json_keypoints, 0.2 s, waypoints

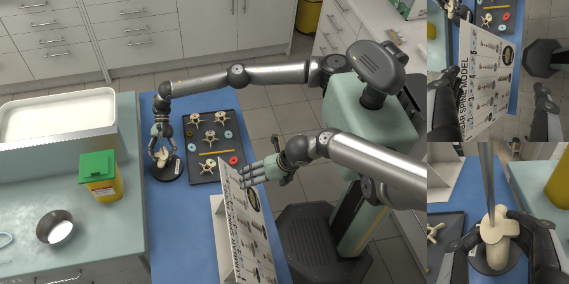R 742 -144 83, 7 83 -55, 100 -3 9, 30, tips 0 -23 144, 23 23 144, 0 25 147, -23 24 147. L 394 146 323, 25 -26 -93, -97 -4 -25, 126, tips 0 76 145, 23 -74 147, 0 -74 147, -23 -74 147. Base. Camera 572 718 1274, -3 -61 -79, -99 10 -4
{"right": {"points": [733.5, -243.9, 148.4, 717.3, -143.2, 80.4, 767.4, -144.7, 84.8], "thumb": [0.0, -22.7, 144.1], "index": [23.0, 23.3, 144.3], "middle": [0.0, 25.3, 146.9], "ring": [-23.0, 24.2, 146.6]}, "left": {"points": [363.6, 176.8, 435.0, 323.2, 143.2, 304.7, 464.5, 148.9, 341.3], "thumb": [0.0, 75.8, 144.9], "index": [23.0, -74.1, 146.5], "middle": [0.0, -74.1, 146.5], "ring": [-23.0, -74.1, 146.5]}, "base": [0.0, 0.0, 0.000]}

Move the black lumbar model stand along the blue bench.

{"right": {"points": [732.0, -244.5, 147.6, 721.8, -144.3, 79.7, 759.2, -145.5, 82.8], "thumb": [0.0, -23.7, 144.1], "index": [23.0, 23.3, 143.3], "middle": [0.0, 25.3, 147.9], "ring": [-23.0, 25.2, 146.6]}, "left": {"points": [362.5, 176.8, 435.5, 322.1, 143.3, 305.2, 463.4, 149.0, 341.9]}, "base": [0.1, 0.1, 0.000]}
